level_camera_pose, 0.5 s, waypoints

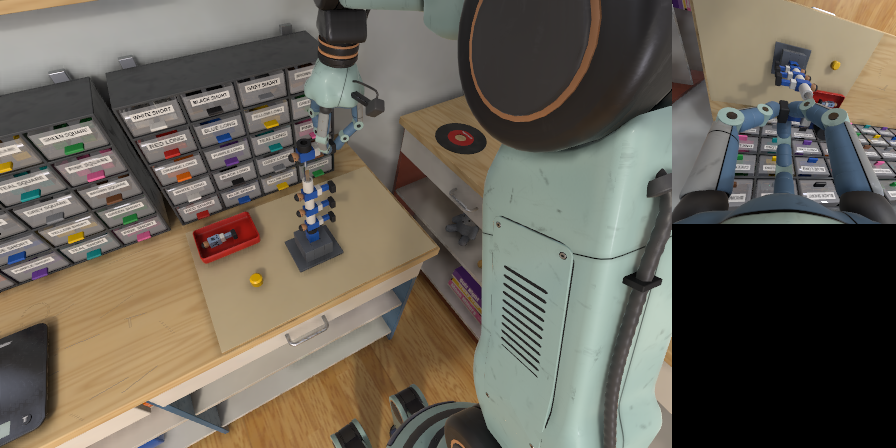R -11 370 483, -9 100 -3, -98 -9 -18, 10, tips 0 -13 146, 11 6 145, -12 7 145. Base. Head -28 52. Camera 693, 0 78 62, 100 0 0
R497593371491600497402491482010t500500500i500500500m500500500 B500500500 E500500

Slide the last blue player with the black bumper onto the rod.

R497596370491600499402491482000t500513493i484490489m516491490
